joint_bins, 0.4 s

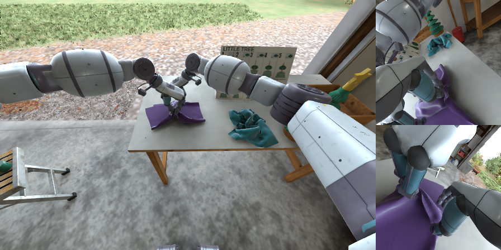R joints 101 20 -80 68 104 -64 -57, 810 78 35, 0 3 -100, -10 99 3, 64, tips 21 16 153, 30 100 154, 6 101 155. L joints 115 44 -99 100 107 -47 -39, 701 62 78, 0 -1 -100, -10 100 -1, 0, tips 21 -42 154, 31 -60 154, 7 -57 153. Torso joints 418. Base. Head 0 52. Camera 218 0 564, 62 0 -78, 0 -100 0

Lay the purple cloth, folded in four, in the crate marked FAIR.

127 128 128 127 128 129 127 138 128 128 128 128 128 128 128 128 128 127 128 128 128 128 128 128 1 128 128 128 128 128 128 128 128 128 128 128 128 128 128 128
